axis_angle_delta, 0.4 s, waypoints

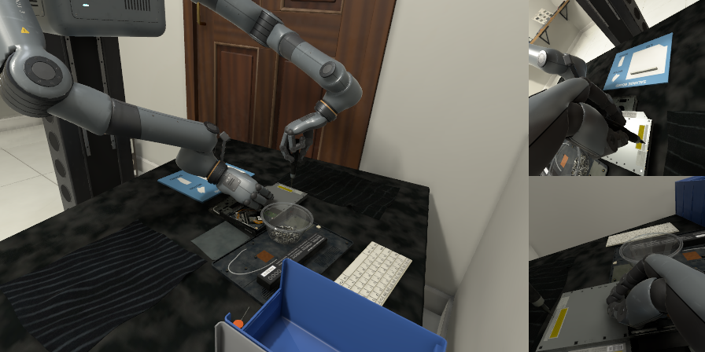R 470 158 533, 25 74 -63, 95 -32 1, 0, tips 17 42 123, 24 54 125, 6 44 71, -13 41 63. L 479 276 621, 2 -5 -100, 75 66 -2, 8, tips 16 -34 123, 25 -58 124, 6 -59 124, -14 -43 56. Base. Camera 883 -468 960, -50 74 -44, 81 59 7

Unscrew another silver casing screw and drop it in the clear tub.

right position: 0.0 0.0 -0.1; rotation: -1.00 -0.02 -0.07 0.1; gripper: 0.0; thumb: -0.1 0.0 0.0; index: 0.0 -0.2 -0.1; middle: 0.0 0.0 0.0; ring: 0.0 0.0 0.0
left position: -0.3 -0.3 0.0; rotation: 0.00 0.00 1.00 51.3; gripper: 0.0; thumb: 0.4 -3.5 -1.7; index: -0.1 1.8 -0.8; middle: 0.0 2.0 -1.2; ring: 0.0 0.0 0.0
base: 0.0 0.0 0.0
